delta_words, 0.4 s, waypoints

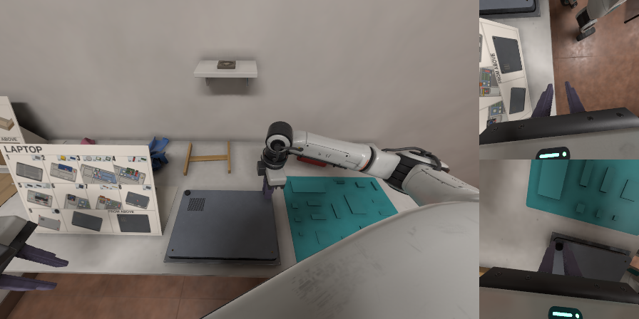R 99 522 323, 0 100 0, 8 0 -100, 19. L -423 451 65, 0 100 0, 8 0 -100, 31. Base. Head -24 47. Camera 1369, 0 73 68, 100 0 0

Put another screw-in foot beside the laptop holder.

R down 1 open 15 L right 0 open 1 B500500500
